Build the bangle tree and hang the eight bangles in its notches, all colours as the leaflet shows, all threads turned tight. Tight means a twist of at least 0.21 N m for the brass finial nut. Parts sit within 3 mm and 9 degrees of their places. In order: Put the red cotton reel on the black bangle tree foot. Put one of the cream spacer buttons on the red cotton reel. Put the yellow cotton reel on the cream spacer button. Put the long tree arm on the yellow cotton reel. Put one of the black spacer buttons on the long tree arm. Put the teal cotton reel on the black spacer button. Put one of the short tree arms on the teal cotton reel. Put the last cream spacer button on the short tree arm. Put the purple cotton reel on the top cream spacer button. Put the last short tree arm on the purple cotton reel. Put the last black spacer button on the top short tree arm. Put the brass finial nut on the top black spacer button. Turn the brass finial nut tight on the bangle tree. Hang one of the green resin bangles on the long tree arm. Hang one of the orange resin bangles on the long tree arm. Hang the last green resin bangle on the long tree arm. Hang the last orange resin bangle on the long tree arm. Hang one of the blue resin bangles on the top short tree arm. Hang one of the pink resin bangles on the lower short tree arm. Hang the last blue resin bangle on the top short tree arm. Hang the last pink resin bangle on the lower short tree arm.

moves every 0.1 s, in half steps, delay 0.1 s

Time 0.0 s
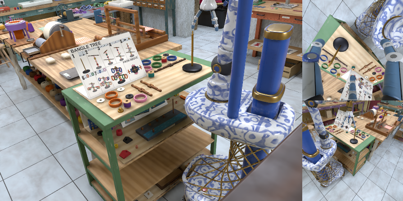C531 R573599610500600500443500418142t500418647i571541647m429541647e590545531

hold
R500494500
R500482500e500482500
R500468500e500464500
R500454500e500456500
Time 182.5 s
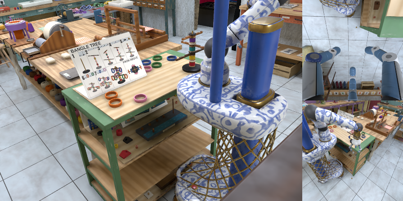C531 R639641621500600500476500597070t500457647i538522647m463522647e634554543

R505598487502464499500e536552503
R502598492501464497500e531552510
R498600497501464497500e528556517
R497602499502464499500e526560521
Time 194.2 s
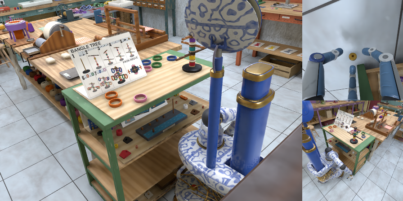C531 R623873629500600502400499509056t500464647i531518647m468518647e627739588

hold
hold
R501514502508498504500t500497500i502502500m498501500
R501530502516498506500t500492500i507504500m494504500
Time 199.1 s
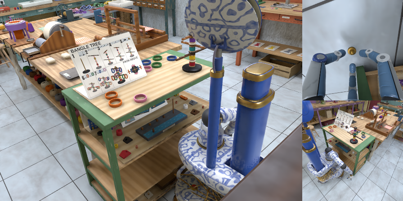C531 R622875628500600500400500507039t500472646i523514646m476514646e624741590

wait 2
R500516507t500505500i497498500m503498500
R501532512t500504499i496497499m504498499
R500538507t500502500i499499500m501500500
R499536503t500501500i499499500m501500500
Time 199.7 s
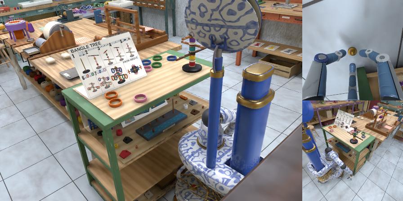C531 R622879630500600500400500507037t500474646i523513646m477513646e622746589

R498528501t500505498i494497498m506497498
R500518500t500501500i500500501m500500501
R501508502t500504499i496497499m504497499
Rt500498501i502501501m498501501
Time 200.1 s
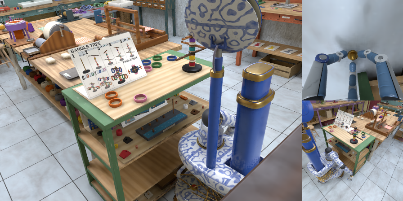C531 R622885630500600500400500507030t500477645i520511645m480512645e617753587

R500500500
Rt500498501m498501501
Rt500502501i499499501m501499501
Rt500504500i497498500m503498500
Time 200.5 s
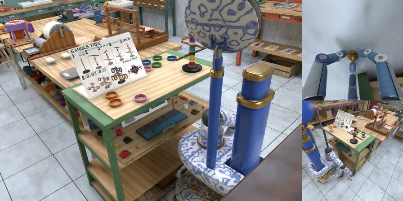C531 R622885630500600500400500507033t500475646i521512646m478512646e617754587

Rt500505500i496498500m504498500
Rt500505500i495498500m504498500
Rt500505500i496498500m504498500
Rt500505500i496498500m504498500
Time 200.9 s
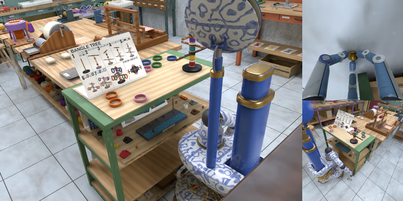C531 R622885630500600500400500507023t500481647i517510647m482510647e617754587

Rt500505500i496497500m504498500
Rt500505500i496497500m504498500
Rt500505500i498499500m501500500
Rt500503499i496497498m504498498
Rt500506496i490494494m509494495
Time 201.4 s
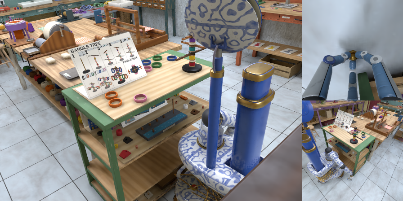C531 R622885630500600500400500507015t500487647i514508647m485509647e617753587

Rt500510494i485491491m514491492
hold
hold
R500480500t500506496i490494494m510494494
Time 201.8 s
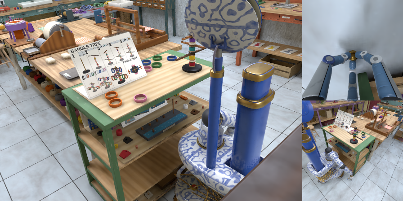C531 R622885630500600500400500507014t500487646i514508647m485508647e617753587

R503456498
R517432489t500507497i489494494m511494494
R529416478t500508496i488493493m512493493
R538406470t500509496i486493492m514493493
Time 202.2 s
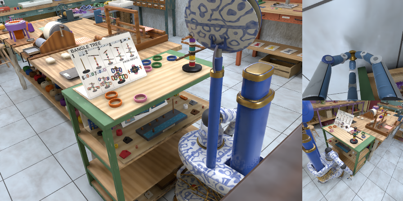C531 R624874628500600501400500507014t500487646i514507647m485508647e623743590

R540402466t500510495i485492491m514492492e555396485
R538396467e551398475
R533394473
R525390480498498501500
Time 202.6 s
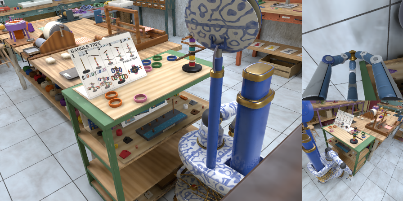C531 R632853621501600501400501508014t500487646i514507647m485508647e634719588

R517390486498496501500
R509386492498496501500
R503386498498496501500e511410463
R500386500498496501500e509412456
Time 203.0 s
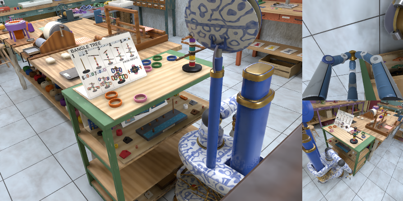C531 R636829619501600501400501506014t500487646i514507647m485508647e638697583

R500388500498496501500
R501386502498496501500
R501384502498496501500
R498386501498496501500
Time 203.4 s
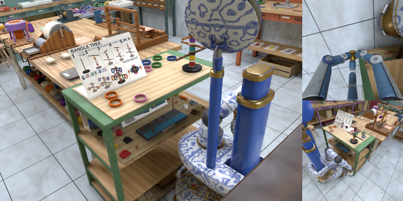C531 R636805619501600500400501503014t500487646i514507647m485508647e638677574

R498388501499496503500e488432446
R498386501499496503500e486438444
R501386502498496501500e480438446
R501386502498496501500
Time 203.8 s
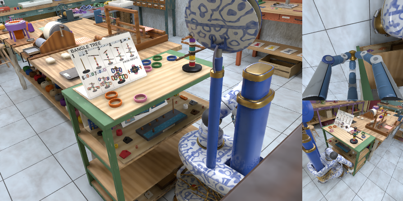C531 R635781619501600500400501501014t500487646i514507647m485508647e634661564

R501386502498496501500
R500386500500496500500
R500386500501496502500
R501386502499496503500e468460459
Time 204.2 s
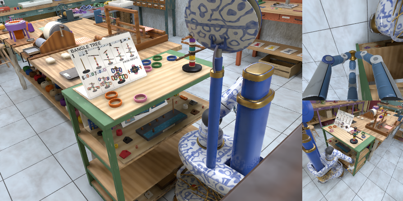C531 R635756619501600500400501498014t500487646i514507647m485508647e627648554

R501384502498496501500e467464465
R499386503498496501500e465466470
R498386501498496501500
R500386500499496503500
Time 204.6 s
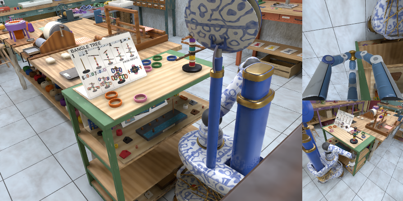C531 R635732619501600500400501496014t500487646i514507647m485508647e619639546

R500386500501496502500
R501386502500496500500
R499390503498496501500
R498412501498496501500e487494499
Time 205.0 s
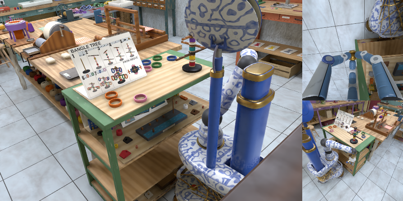C531 R635708619501600500400501493014t500487646i514507647m485508647e610633542

R498436501
R500464500
Rt500508496i488493493m512493493
Rt500509496i486493492m514492493
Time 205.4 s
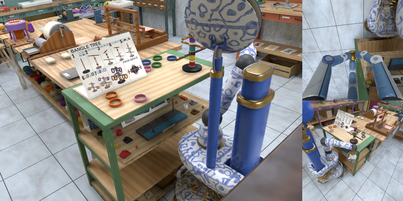C531 R635696619501600500400501492014t500487646i514507647m485508647e608632542

Rt500510495i486492491m514492492
R500498500
R500496500i486492492
R500490500e502490499
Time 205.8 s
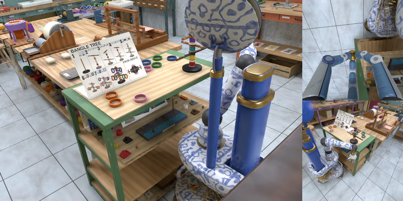C531 R635696619500600500400500492014t500487646i514508647m485508647e608632542

R500482500e502482499
R500478500e500476500
R500472500e500472500
R500464500e500464500
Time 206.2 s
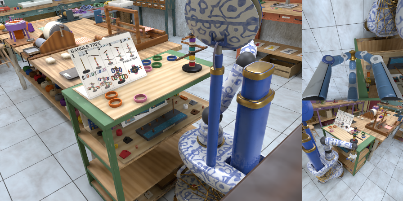C531 R635692619500600500400500492014t500487646i514508647m485508647e608629542

R500458500e500458500
R500454500e500456500
R500448500e497456499
R500448500e497458499
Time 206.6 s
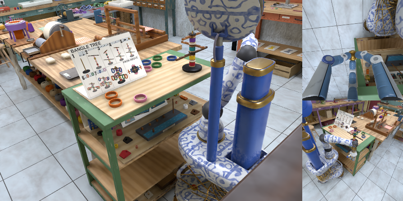C531 R635683619500600500400500492014t500487646i514508647m485508647e608620542

R500456500e500460500
R500456500e500458500
R500458500e500458500
R500458500e500458500
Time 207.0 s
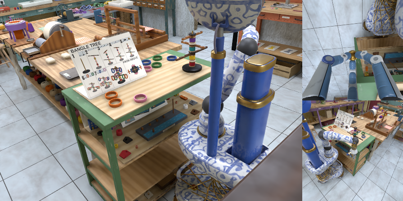C531 R635673619500600500400500492014t500487646i514508647m485508647e608611542

R500458500e500458500
R500458500e500458500
R500458500e500458500
R500456500e500458500
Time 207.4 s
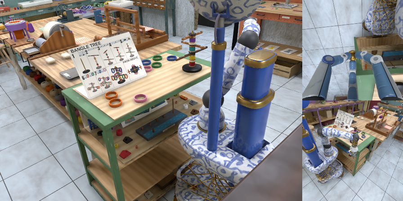C531 R635664619500600500400500492014t500487646i514508647m485508647e608602542

R500458500e500458500
R500460500e500458500
R500458500e500458500
R500456500e500458500
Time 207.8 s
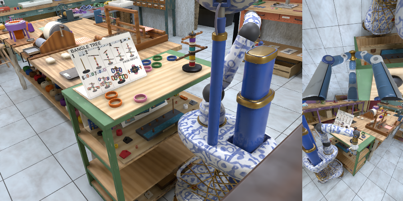C531 R635655619500600500400500492014t500487646i514508647m485508647e608593542

R500458500e500458500
R500460500e500458500
R500456500e500458500
R500456500e500458500
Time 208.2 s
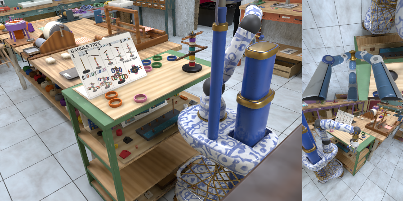C531 R635646619500600500400500492014t500487646i514508647m485508647e608584542

R500458500e500458500
R500458500e500458500
R500458500e500458500
R500456500e500458500
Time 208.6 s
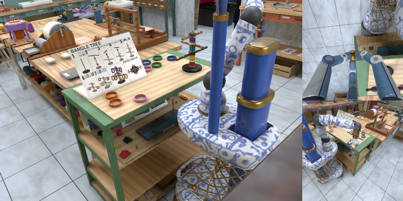C531 R635636619500600500400500492014t500487646i514508647m485508647e608575542

R500456500e500458500
R500458500e500458500
R500456500e500458500
R498458501e500458500
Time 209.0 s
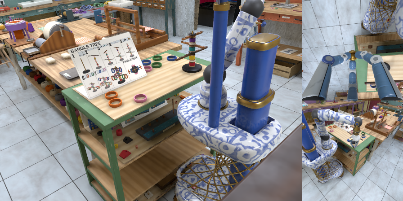C531 R635627619500600500400500492014t500487646i514508647m485508647e608566542

R500460500e500460500
R500460500e500460500
R500460500e500460500
R500458500e500458500
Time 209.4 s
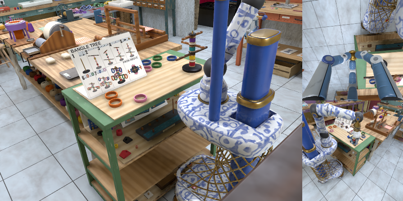C531 R635618619500600500400500492014t500487646i514508647m485508647e608557542

R500456500e500458500
R499458498e500458500
R499458498e500458500
R500458500e500458500
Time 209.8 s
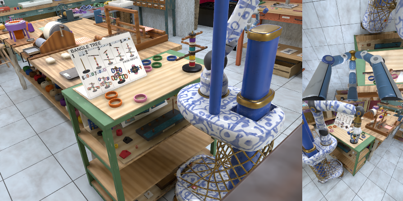C531 R635609619500600500400500492014t500487646i514508647m485508647e608548542

R500458500e500458500
R500460500e502460499
R500464500e502460499
R500472500e503462501
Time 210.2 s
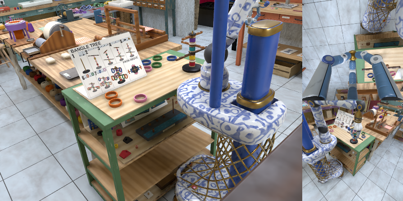C531 R635601619500600500400500492014t500487646i514508647m485508647e608539542

R498478501e502472499
R500484500e500482500
R500490500
hold
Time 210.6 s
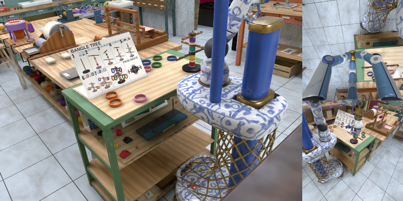C531 R635597619500600500400500492014t500487646i514508647m485508647e608532542

hold
hold
E502500
E517494
E545484
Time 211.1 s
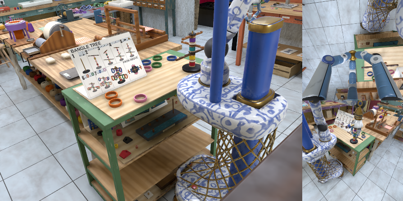C531 R635597619500600500400500492014t500487646i514508647m485508647e608532542

E580472
E610462
E629455
E633453
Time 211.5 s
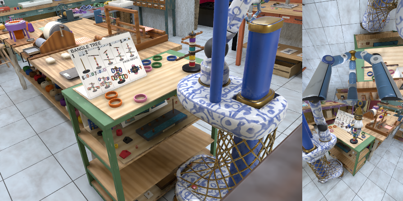C531 R635597619500600500400500492014t500487646i514508647m485508647e608532542

E623456
E598465
E563478
hold
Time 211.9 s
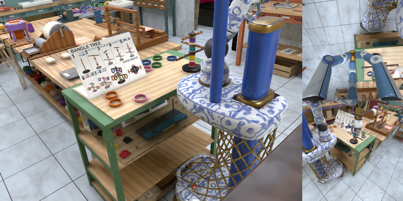C531 R635597619500600500400500492014t500487646i514508647m485508647e608532542

hold
hold
hold
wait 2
R491480501500496500500
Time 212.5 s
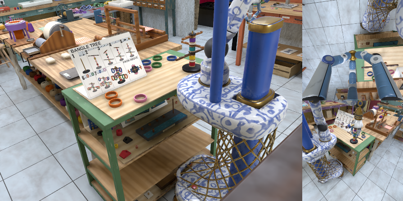C531 R635596619500600500400500492014t500487646i514508647m485508647e608532542

R477462505500494500500
R445464511500490500500
R416476517500484500500
R402486519500482500500
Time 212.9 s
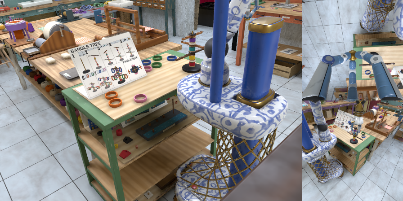C531 R629591620500600500401500487014t500487646i514508647m485508647e604530543

R400492520499482502500
R400494520499480502500
R400496520499480502500
R400498520499482502500e483496513
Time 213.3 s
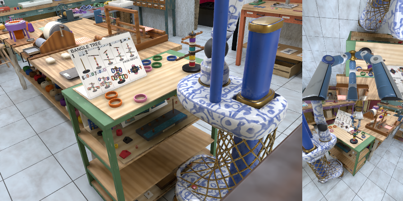C531 R608589625501600500404501473014t500487646i514508647m485508647e596527544

R400500520500482500500e488498517
R402502521502482501500e488498521
R400504520501480503500e488500528
R400504520499480502500e493504533
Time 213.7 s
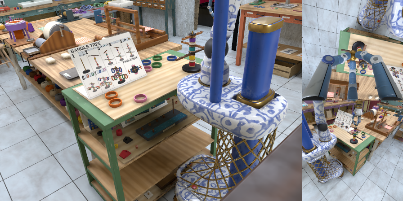C531 R586589629501600500408501460014t500487646i514508647m485508647e592526548

R402506521499482502500
R404512522501482503500
R411516520501482503500
R436524514501488503500
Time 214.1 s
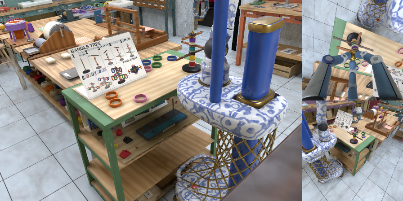C531 R565591634501600500415500447014t500487646i514508647m485508647e590528557

R466528507501494503500
R489518502
R497504501500498500500
R500500500
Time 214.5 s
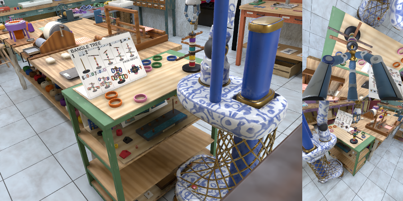C531 R556596636500600500418500442014t500487646i514508647m485508647e590529562

hold
hold
hold
R500502500502488501500
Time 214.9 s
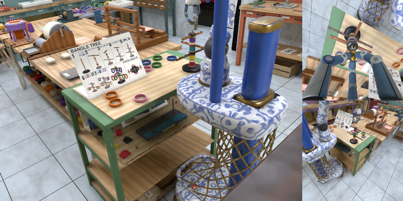C531 R555596636500600500419500442014t500487646i514508647m485508647e590529563

R502504501502474501500
R502504501500466500500
R500506500500464500500
R500506500500464500500
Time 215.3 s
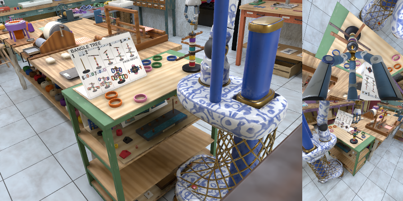C531 R556597636500600500432500427014t500487646i514508647m485508647e592530563

R500506500500464500500
R502506501500464500500
R500506500502464501500
R500506500502464501500
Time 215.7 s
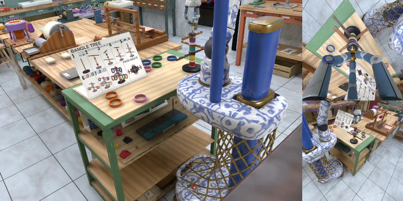C531 R556599636500600500454500411014t500487646i514508647m485508647e596532565

R500506500500464500500e523516514
R500508500500464500500
R500506500500464500500
R500506500500464500500
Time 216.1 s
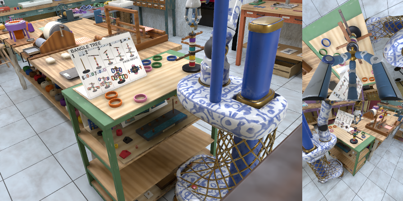C531 R556600636500600500480500402014t500487646i514508647m485508647e600535568

R500506500502464501500
R500506500502464501500
R500506500501464498500
R500510500500464500500
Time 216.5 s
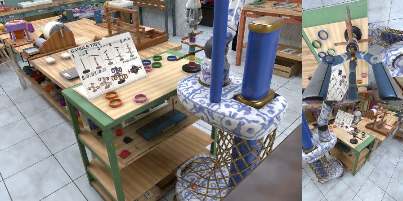C531 R556602636500600500507500400014t500487646i514508647m485508647e604538570

R501514503500468500500
R502518501500480500500
R500522500
R498522499
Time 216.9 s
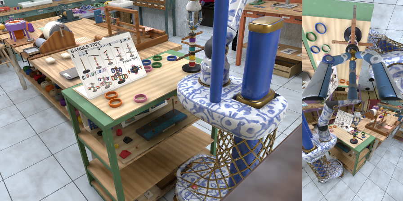C531 R556605636500600500526500403014t500487646i514508647m485508647e606541573

R500516500502500501500
R501514498
R501512498
R501506498
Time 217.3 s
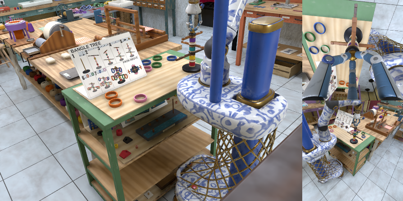C531 R556609636500600501526501404010t500487646i511505645m488507645e607541573

Ri490495494m511494494
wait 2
R501504498498544499500
R501504498497588501500
R501504498497606501500i491496496m510494495
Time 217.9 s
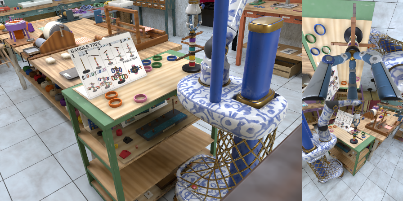C531 R556609636500600501514501401010t500487646i511505645m488507645e606540572

R501504498497608501500t500509496i492497497m508494496
R501506498496610499500t500507497i494498498m506494497
R501506498496610499500i495498498m505494497
R500506500498608499500t500505498i497499499m503496498e459480484
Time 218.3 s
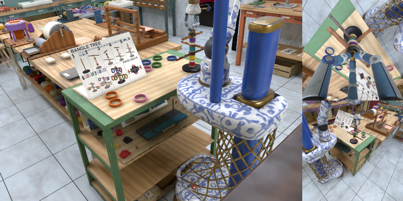C531 R556609636500600500440500420011t500487646i511505645m487507646e596533567

R500506500497608501500
R502506501497608501500
R500506500497608501500
R500506500498608499500
